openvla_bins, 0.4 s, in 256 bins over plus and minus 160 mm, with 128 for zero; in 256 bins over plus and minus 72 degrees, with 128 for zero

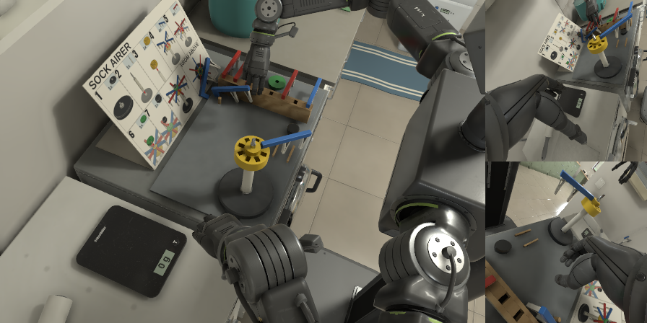R 42 -206 1078, -11 56 82, -16 81 -57, 24, tips 12 21 105, 20 57 105, 6 58 105, -8 34 56, -18 32 50. L -19 144 617, -3 61 79, 51 69 -51, 81, tips 13 10 103, 18 -89 104, 3 -90 105, -11 -90 102, -24 -88 86. Base. Camera 939, 7 -55 -83

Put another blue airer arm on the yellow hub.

103 111 168 127 136 134 73 128 128 128 128 128 128 128 128 128 128 128 128 128 128 128 128 128 128 128 128 128 255 128 128 128 128 128 128 128 128 128 128 128 128 128 128 128 128 128 128
